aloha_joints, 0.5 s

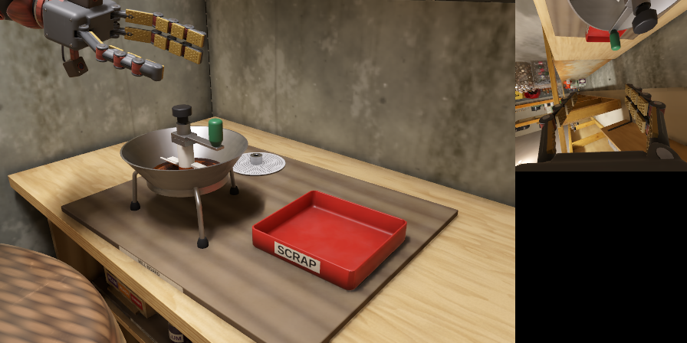R joints -34 -10 89 50 -56 101 145, 489 37 302, 4 -95 -31, 99 1 12, 99. Torso joints 262. Camera -39 -300 405, 84 35 -40, 38 -93 -2
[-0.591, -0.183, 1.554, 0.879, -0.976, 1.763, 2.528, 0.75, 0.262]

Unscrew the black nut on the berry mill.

[-0.488, -0.236, 1.503, 0.818, -0.742, 1.611, 2.527, 0.38, 0.262]
